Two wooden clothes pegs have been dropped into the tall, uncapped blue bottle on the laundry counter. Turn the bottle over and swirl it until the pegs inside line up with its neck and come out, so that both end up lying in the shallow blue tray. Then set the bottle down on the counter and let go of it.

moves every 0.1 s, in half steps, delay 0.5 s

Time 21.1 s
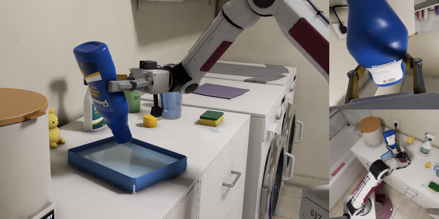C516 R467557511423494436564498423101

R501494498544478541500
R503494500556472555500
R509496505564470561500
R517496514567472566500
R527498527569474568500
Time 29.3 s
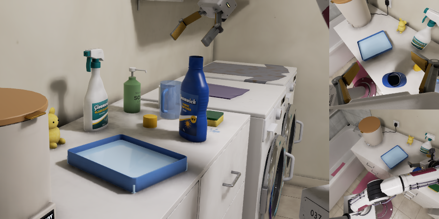C516 R521537576441571462445500584144

done
